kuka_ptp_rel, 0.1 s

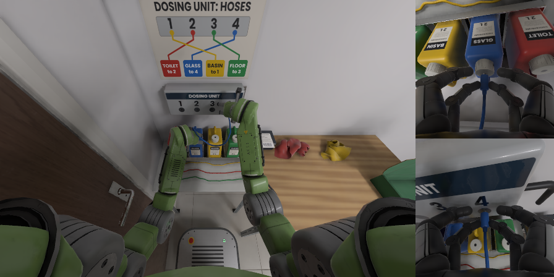R joints -11 -10 67 76 146 96 -104, 650 -108 381, 79 6 -61, -2 -99 -13, 37, tips 18 -27 131, 18 27 131, -18 14 144, -18 -14 145. L joints -15 -9 41 91 143 104 63, 585 78 230, 60 -9 -79, 15 99 1, 37, tips 18 27 131, 18 -26 131, -18 -14 145, -18 14 145. Torso joints 738. Base. Head 0 52. Camera 104 0 838, 62 0 -79, 0 -100 0

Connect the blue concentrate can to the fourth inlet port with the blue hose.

R: PTP_REL {A1 -0.01, A2 -0.25, A3 0.15, A4 0.21, A5 -0.08, A6 0.16, A7 -0.07}
R: GRIP(37.1)
L: PTP_REL {A1 -0.04, A2 0.03, A3 0.18, A4 0.01, A5 -0.17, A6 0.30, A7 -0.12}
L: GRIP(36.5)
